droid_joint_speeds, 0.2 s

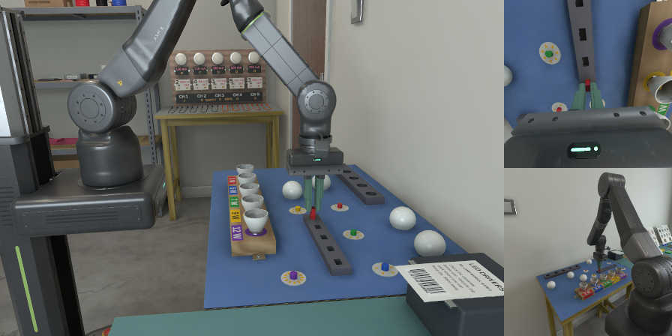R joints 14 49 90 0 41 78, 518 -183 844, 0 0 -100, -100 4 0, 9. Torso joints 472. Base. Camera 316 -899 1148, 10 95 -29, 99 -11 -2

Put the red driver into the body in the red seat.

[0.00, 0.01, 0.00, 0.00, 0.00, 0.00, 0.95, 0.000, 0.000, 0.000, 0.00]
